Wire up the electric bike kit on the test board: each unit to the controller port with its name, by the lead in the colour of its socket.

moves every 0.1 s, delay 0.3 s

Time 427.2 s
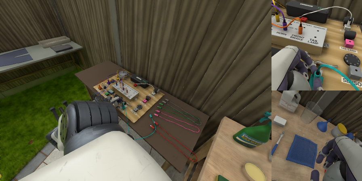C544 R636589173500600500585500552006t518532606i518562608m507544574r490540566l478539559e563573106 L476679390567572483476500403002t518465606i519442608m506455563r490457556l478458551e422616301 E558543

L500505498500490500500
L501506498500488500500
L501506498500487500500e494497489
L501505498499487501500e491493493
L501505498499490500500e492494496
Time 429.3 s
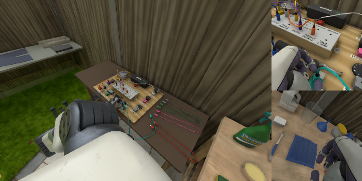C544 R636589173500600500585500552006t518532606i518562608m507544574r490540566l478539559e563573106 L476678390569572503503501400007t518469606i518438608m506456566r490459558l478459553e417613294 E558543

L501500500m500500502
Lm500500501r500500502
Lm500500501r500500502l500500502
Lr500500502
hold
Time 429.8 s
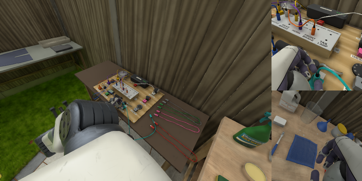C544 R636589173500600500585500552006t518532606i518562608m507544574r490540566l478539559e563573106 L476679390569572503503500400007t518469607i518438608m506457573r490460563l479461558e417613294 E558543

hold
Lt500495500i501505500
hold
Li501505500
Lt500501499i500501499
Lt501490494i502510494m500500498r500500499l500500499
Lt503479486i504520486m500500497r500500497l500500497
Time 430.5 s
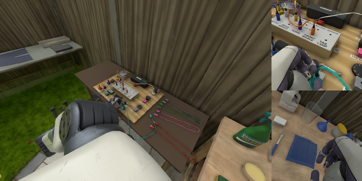C544 R636589173500600500585500552006t518532606i518562608m507544574r490540566l478539559e563573106 L476678390569572503503501400003t518466607i518441608m506457574r490460566l479461560e417613294 E558543

Lt504472480i506525480m500500497l501500497
Lt504473480m500500497r500500497
Lt503475482i505524482m500500497r500500497l501499497
Lt503479486i505521486m500500497
Lt502483489i504518489m500500497r500500497l500500498
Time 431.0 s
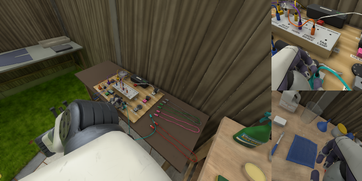C544 R636589173500600500585500552006t518532606i518562608m507544574r490540566l478539559e563573106 L476678390569572503503501400001t518465606i519442608m506457571r490460563l479461557e417613294 E558543

Lt502487491i503514491m500500497r500500497l500500498
Lm500500497l500500498
Lm500500497r500499497l500499498
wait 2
Lm500499499r499499499l500499499
L500500500500501500500
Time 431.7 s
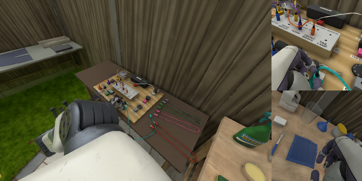C544 R636589173500600500585500552006t518532606i518562608m507544574r490540566l478539559e563573106 L476678390569572503503501400001t518466606i518442608m507457564r491459557l479460552e417613294 E558543

L500500500500507500500
L500500501501515500500t501486492r500498500
L500500501501520500500
L501500501501519500500
L500502501501508500500
L500504500501496500500
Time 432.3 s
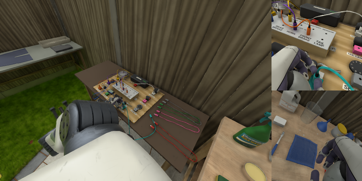C544 R636589173500600500585500552006t518532606i518562608m507544574r490540566l478539559e563573106 L476679390569572494490501400002t518466606i518442608m506456563r490457556l478459551e419615295 E558543

L499506499501488500500t501484491i503515491m500499500
L499507498500485500500t501481489i504517489
L499508498499485500500t501479487i504520487
L500507499499486500500t502476484i505522484
L500506499500491500500t502474482i505524482e494495496
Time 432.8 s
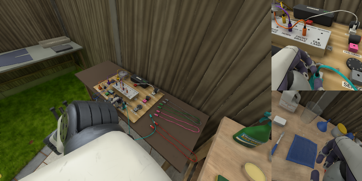C544 R636589173500600500585500552006t518532606i518562608m507544574r490540566l478539559e563573106 L476679391569572494488503401002t519466606i519442608m506455563r490457556l478459551e422617297 E558543

Lt503471479i506526479e497497499
hold
L500506500499499500500
hold
hold
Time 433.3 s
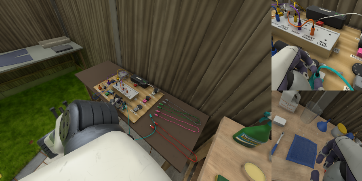C544 R636589173500600500585500552006t518532606i518562608m507544574r490540566l478539559e563573106 L476680391569572505503504400002t519466606i519442607m506455563r490457556l478459551e419615294 E558543

hold
L500503500t502475482i505524482m500500499r500500499
L500501500t501479486i504521486l500499499
L500500500t500483489i503517489
L500498500t499487492i502513492
Lt499489494i502511494
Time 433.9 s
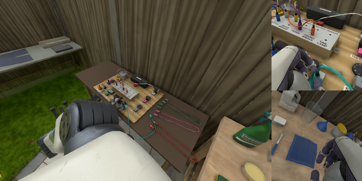C544 R636589173500600500585500552006t518532606i518562608m507544574r490540566l478539559e563573106 L476679391569572504503503400002t519465606i519442608m506455562r490457556l478459551e418614294 E558543

L500498501t499492496i500509495
Lt499494497i499506496l500500501
Lt500495498i500505497
Lt501497498i501503498m500500501r500500501
Lm500501502r500501502l501501501
